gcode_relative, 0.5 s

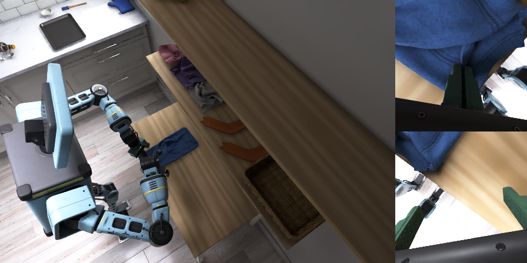R 384 -159 941, 8 12 -99, 77 -64 -1, 110. L 381 28 821, 16 -26 -95, -88 -48 -1, 2. Base. Camera 322 -699 2236, 26 43 -87, 85 -53 -1

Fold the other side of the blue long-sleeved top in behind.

T2 G91 G1 X-0.5 Y4.3 Z9.6 A0.0 B-0.1 C-0.3 S1.3
